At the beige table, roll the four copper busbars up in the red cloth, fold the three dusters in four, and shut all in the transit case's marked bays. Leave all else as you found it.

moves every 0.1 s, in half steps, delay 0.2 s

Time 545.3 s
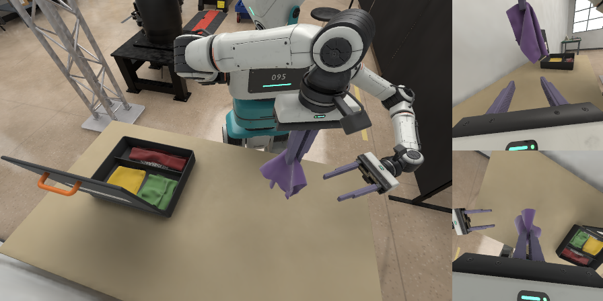C552 R533597316500600500400500493007e477556358 L578648325405516472472500596067e665632415

R500498500500474500500 L489494502497502508500e490520501
R500498500500474500500 L488494504497502508500e489522502
R501498498500474500500 L488494504497502508500e489520502
R503498499500474500500 L488494504497502508496e489520502
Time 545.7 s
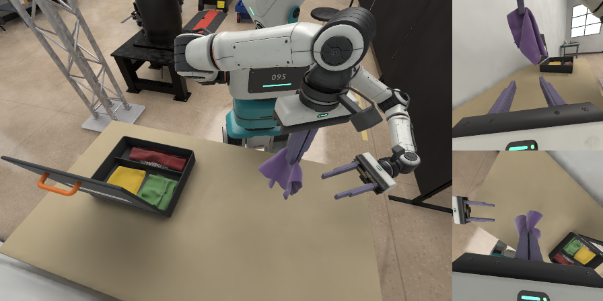C552 R533597316500600500403500474002e477556359 L575647325404510474473500596064e663636415

R502498501500474500500e504494505 L488494504498500506500e489522502
R502498501500474500500 L488496504498500506500e489522502
R502496501500474500500e504494505 L486494503497502508500e486522500
R500498500500472500500 L486494503499502509496e486522500
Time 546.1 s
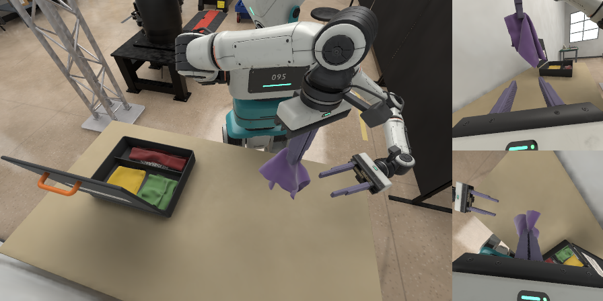C552 R533596316500600500410500456002e477556359 L573646326404505474474500597060e660641415

R500498500500472500500 L485494505499502509500e484522502
R500498500500474500500 L485494505497502508500e483522503
R502498501500474500500 L485494505497500508500e486520503
R500498500500474500500 L485494505497500508497e489516502
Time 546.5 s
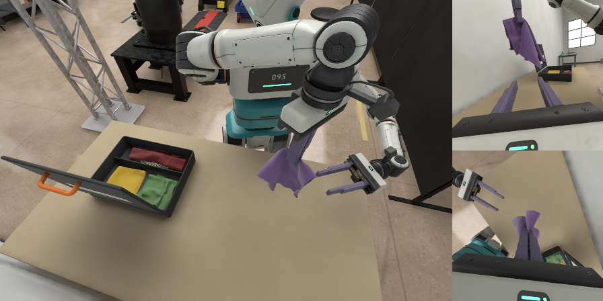C552 R533596316500600500422500438002e478555359 L570645327403498476476500597056e657645416

R500498500500474500500 L485494505497502508500e486518500
R500496500500474500500 L486494503498502506500e483520501
R503498499500474500500e505496503 L485496505500500507500e484520502
R503498499500474500500e505490508 L485494505499502509497
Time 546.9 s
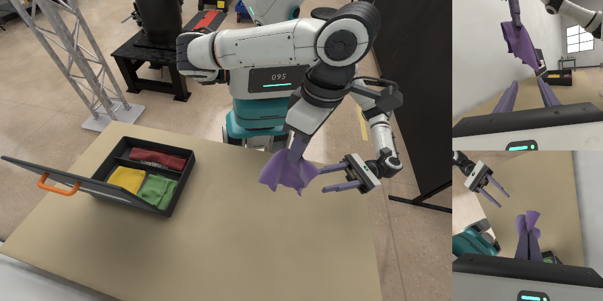C552 R533595316500600500436500423002e478556359 L566643328403492476476500597053e654649416

R502496501500474500500 L485494505497502508500
R500496500500474500500 L483494503497500508500e482520502
R500500500500474500500 L482494505497500508500e480522501
R502498501500474500500 L483494503498502506497
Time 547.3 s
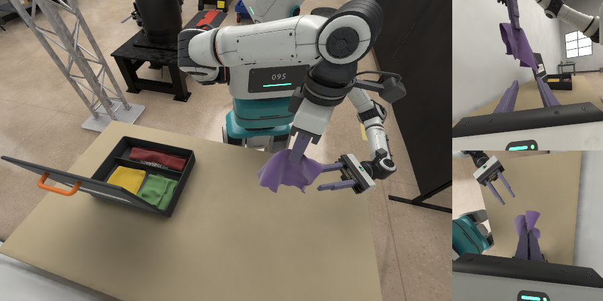C552 R534595316500600500453500412002e479554360 L563642329404486477477500597050e651653416

R502498501500474500500 L482496505500502507500
R502498501500474500500 L481496504499500509500
R500498500500472500500 L481494504497500508500
R501498498500472500500 L482494502497502508500
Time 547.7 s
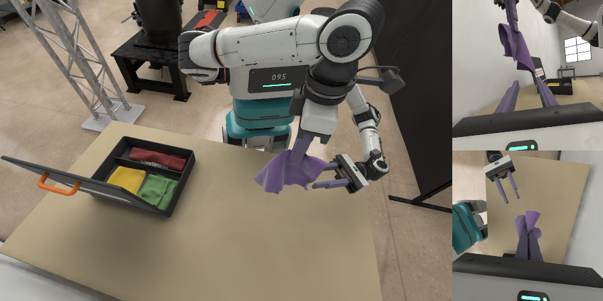C552 R534594316500600500472500404002e479555359 L559641330404480478478499598047e647657416

R503498499500474500500e504494505 L482496502497502508500
R503498499500474500500e505488510 L481496504499500509497
R502496501500474500500 L481494504500500507500e476518501
R502496501500474500500 L479494503498502506500e475518498
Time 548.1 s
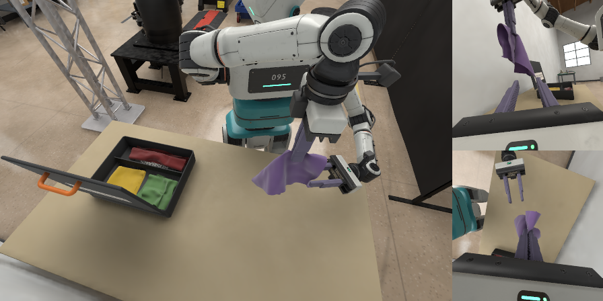C552 R534594316500600499492499400002e480555359 L555640330406474479479500598047e643661416

R500498500500474500500 L480496501497502508495e479514496
R500500500500474500500 L479494503499500509500
R502498501500474500500 L479494503499500509500
R502498501500474500500 L476496504497502508500
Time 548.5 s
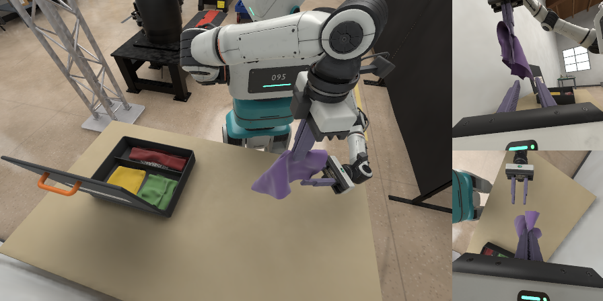C552 R535593316500600499513499401002e480554360 L550638331407468480479500598042e638664415

R503498499500474500500 L477496502497502508500
R501498498500476500500 L480496501498500506500
R502498501500478500500 L482496502499500504500
R502498501500482500500 L486496503499500504497
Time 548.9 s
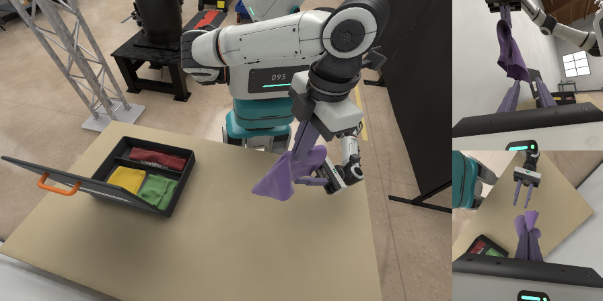C552 R535593316500600499532499405002e481555360 L545637332409462482480500598042e632667415

R500498500502488501500 L490498501499500504500
R500498500502494501500e503492507 L494500501
R500500500500498500500 Le489504502
hold
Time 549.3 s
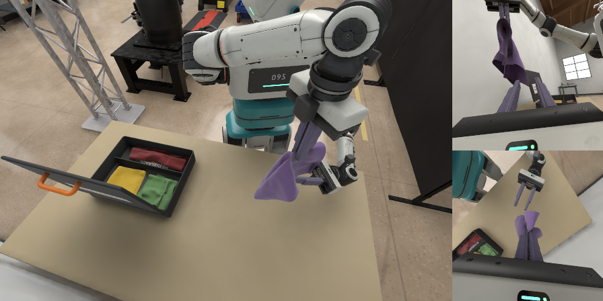C552 R535593316500600500543500410002e481555359 L542637332411459482480500598039e629669415

hold
hold
hold
hold
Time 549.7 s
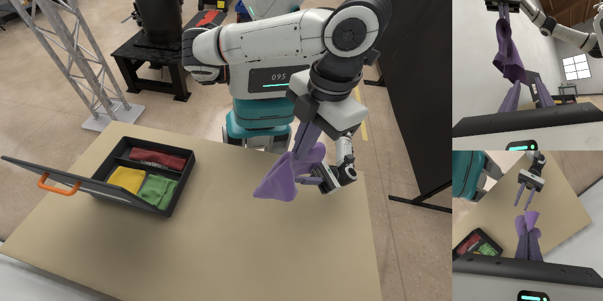C552 R535593316500600500544500410002e481554360 L542637332410459482480499598039e628670415

hold
hold
hold
hold
